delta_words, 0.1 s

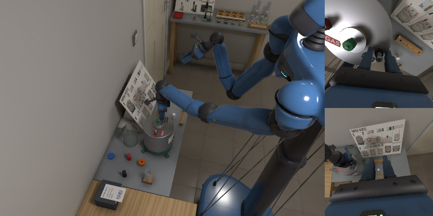R 148 894 1225, -70 71 12, 18 1 98, 24. L 19 1146 1018, 0 100 0, -13 0 99, 35. Base. Camera 1355, 2 73 68, 100 -2 0

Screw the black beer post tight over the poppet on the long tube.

R right 0 L right 0 tipaway 0 open 7 B500500500
